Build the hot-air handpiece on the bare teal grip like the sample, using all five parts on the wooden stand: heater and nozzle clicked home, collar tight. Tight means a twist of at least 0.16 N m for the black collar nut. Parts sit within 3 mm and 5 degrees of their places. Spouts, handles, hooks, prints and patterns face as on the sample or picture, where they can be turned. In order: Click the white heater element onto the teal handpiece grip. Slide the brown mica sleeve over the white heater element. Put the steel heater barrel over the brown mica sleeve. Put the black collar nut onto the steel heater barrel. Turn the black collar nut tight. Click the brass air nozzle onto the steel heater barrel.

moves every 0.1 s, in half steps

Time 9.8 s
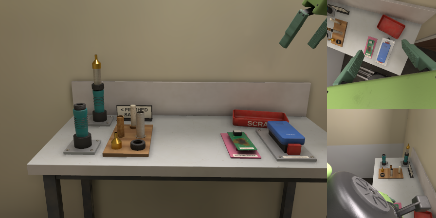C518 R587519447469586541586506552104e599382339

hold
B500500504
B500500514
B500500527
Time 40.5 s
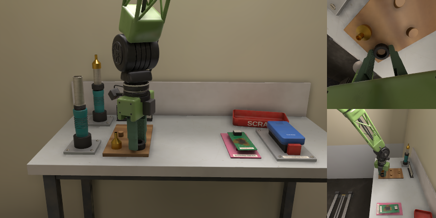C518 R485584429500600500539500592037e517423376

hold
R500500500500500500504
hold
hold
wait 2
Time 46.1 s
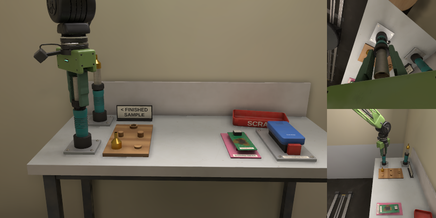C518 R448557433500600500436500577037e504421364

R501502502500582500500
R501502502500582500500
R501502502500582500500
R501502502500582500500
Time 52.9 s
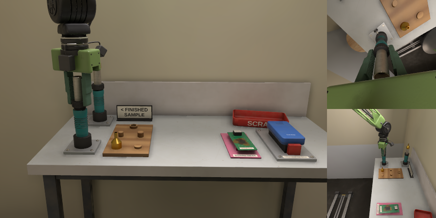C518 R448557433500600499593500462036e505421364

R500500500500580500500
R500500500500580500500
R500500500500580500500
R500500500500580500500
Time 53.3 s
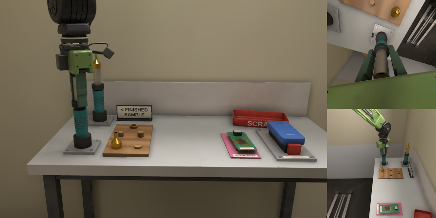C518 R448557433500600500548500412036e505421364

R500500500500582500500
R500500500500582500500
R498500501500580500500
R498500501500580500500
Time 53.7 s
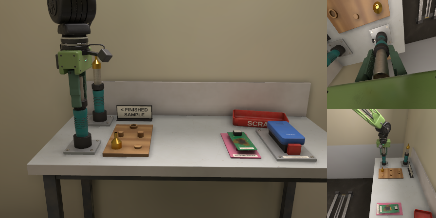C518 R448557433500600500488500401036e505421364

R498500501500580500500
R499500503500580500500
R499500503500582500500
R499500503500582500500
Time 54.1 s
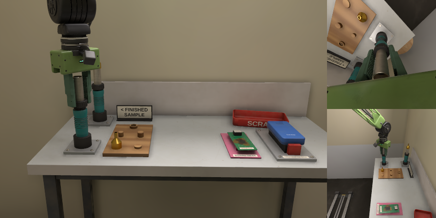C518 R448558433500600500433500426036e505421364

R499500503500580500500
R499500503500580500500
R499500503500580500500
R499500503500580500500
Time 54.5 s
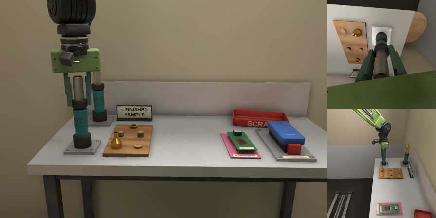C518 R448558433500600499405500470036e505421364

R499500503500582500500
R499500503500582500500
R501500502500580500500
R501500502500580500500
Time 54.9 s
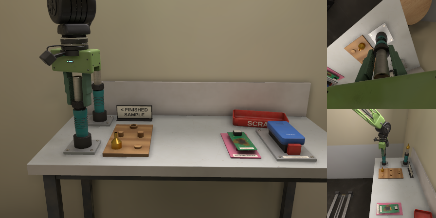C518 R448558433500600500407500538036e505421364

R501500502500580500500
R501500502500580500500
R501500502500582500500
R501500502500582500500
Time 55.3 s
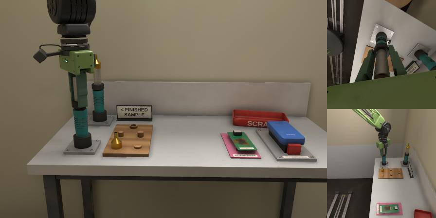C518 R448558433500600500447500584036e505421364

R501500502500580500500
R501500502500580500500
R501500502500582500500
R501500502500582500500
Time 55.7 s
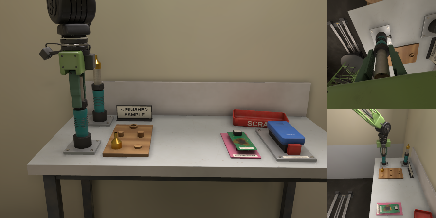C518 R448558433500600500497500600036e504421364

R501500502500580500500
R501500502500580500500
R501500502500572500500
R501500502500550500500
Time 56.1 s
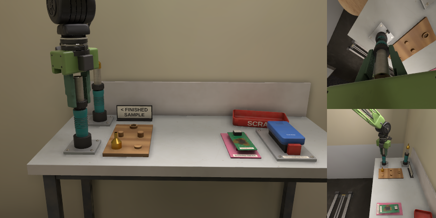C518 R448558433500600500557500582036e504421364

R501500502500526500510
R501500502500510500509
hold
hold
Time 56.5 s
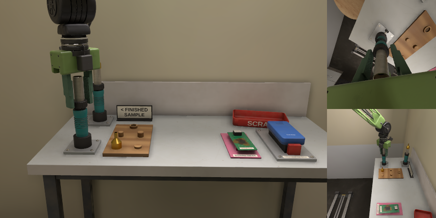C518 R448558433500600500563500578045e504421364

R499500498500490500500
R499500498500460500500
R500500500500432500500
R501500502500420500500
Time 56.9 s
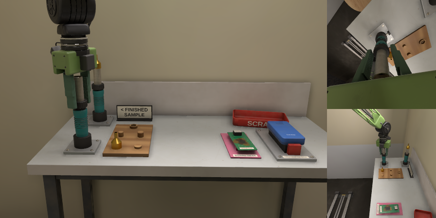C518 R448558433500600500532500595045e504421364

R500500500500418500500
R500500500500420500500
R500500500500420500500
R500500500500420500500
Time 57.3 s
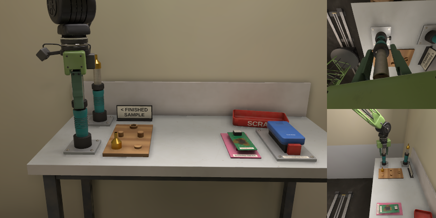C518 R448558433500600500471500596045e504421364

R502500499500420500500
R500500500500420500500
R500500500500420500500
R500500500500420500500
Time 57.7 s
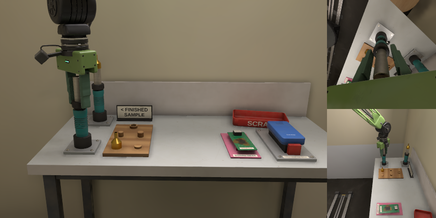C518 R448558433500600500422500562045e505421364

R500500500500420500500
R500500500500418500500
R500500500500418500500
R500500500500420500500
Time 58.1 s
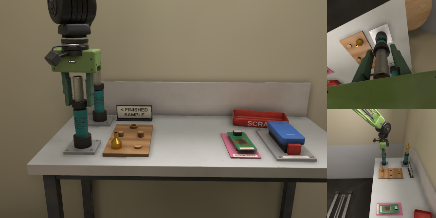C518 R448558433500600500401500513045e505421364

R500500500500420500500
R500500500500420500500
R500500500502420499500
R500500500502420499500
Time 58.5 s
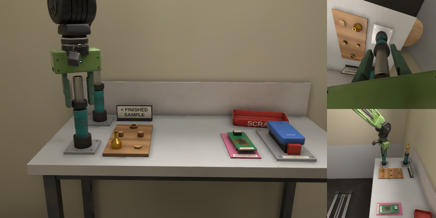C518 R448558433500600500415500447045e505421364

R500500500500420500500
R500500500499420498500
R500500500499420498500
R500500500500420500500
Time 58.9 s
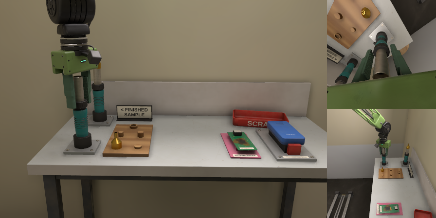C518 R448558433500600500461500408045e504421364

R500500500500420500500
R500500500500420500500
R500500500500420500500
R500500500500420500500
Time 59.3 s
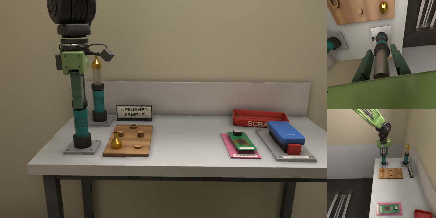C518 R448558433500600500521500402045e504421364

R500500500500420500500
R500500500500420500500
R500500500500420500500
R500500500500418500500
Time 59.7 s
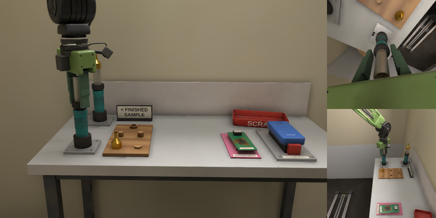C518 R448558433500600500573500432045e504421364

R500500500500418500500
R500500500500420500500
R500500500500420500500
R500500500500420500500
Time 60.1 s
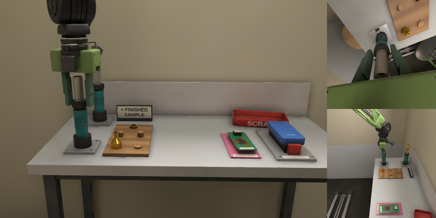C518 R448558433500600500599500487045e504421364

R500500500500420500500
R500500500500420500500
R500500500500432500500
R500500500500456500500
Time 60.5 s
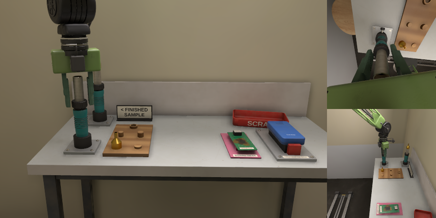C518 R448558433500600500593500536045e504421364

R500500500500478500500
hold
hold
R500500500500500500484
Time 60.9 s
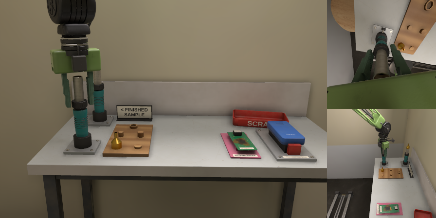C518 R448558433500600500589500545045e504421364

hold
hold
hold
hold
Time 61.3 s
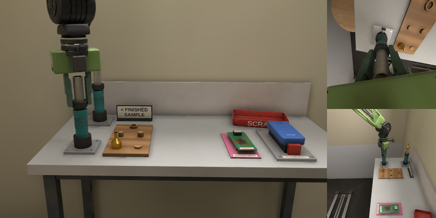C518 R448558433500600500589500545037e504421364

hold
R500500500500500500504
hold
hold
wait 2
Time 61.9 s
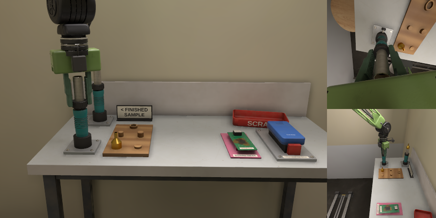C518 R448558433500600500589500545037e504421364

R500500500500534500500
R500500500500568500500
R500500500500580500500
R500500500500580500500
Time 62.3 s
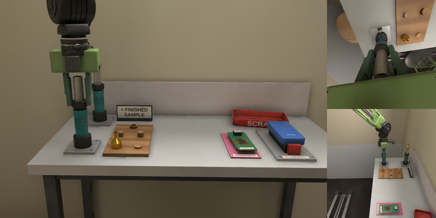C518 R448558433500600500600500499037e504421364

R500500500500580500500
R500500500500582500500
R500500500500582500500
R500500500500580500500
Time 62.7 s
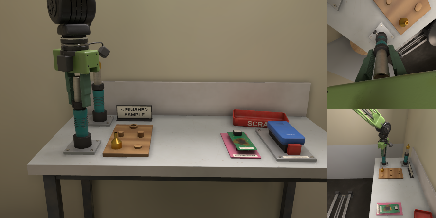C518 R448558433500600500581499441037e504421364

R500500500500580500500
R500500500500580500500
R500500500500580500500
R498500501500580500500
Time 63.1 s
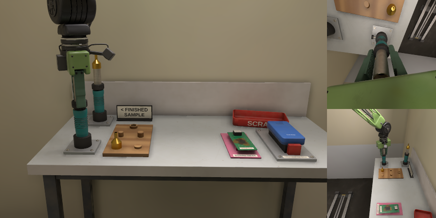C518 R448558433500600499533499406037e504421364

R498500501500580500500
R498500501500580500500
R498500501500582500500
R498500501500582500500
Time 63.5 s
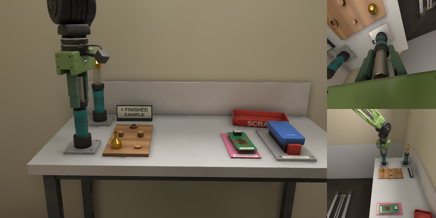C518 R448558433500600499472500404037e504421364

R499500503500580500500
R499500503500580500500
R499500503500580500500
R499500503500580500500
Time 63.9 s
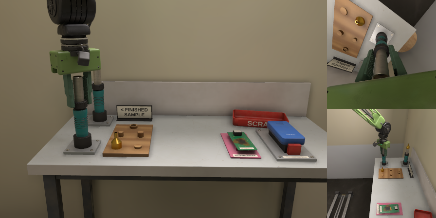C518 R448558433500600499422500437037e504421364

R499500503503580501500
R499500503503580501500
R499500503500582500500
R499500503500582500500
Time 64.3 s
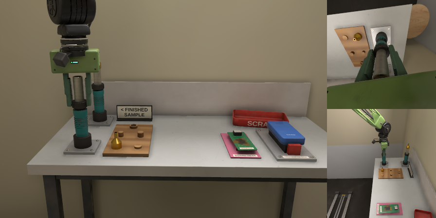C518 R448558433500600499401500486036e504421364

R499500503500580500500
R501500502500580500500
R501500502502580499500
R501500502502580499500
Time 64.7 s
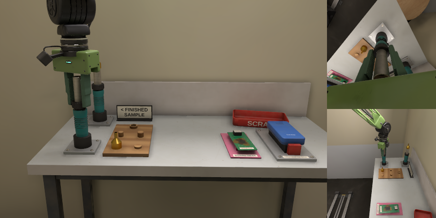C518 R448558433500600500411500545036e504421364

R501500502500580500500
R501500502500580500500
R501500502500580500500
R501500502500582500500
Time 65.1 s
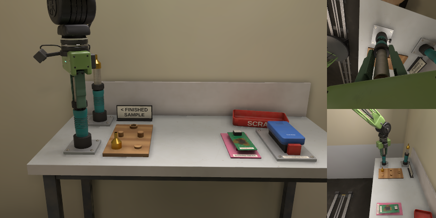C518 R448558433500600499460500592036e504421364

R501500502500582500500
R501500502500580500500
R501500502500580500500
R501500502500580500500
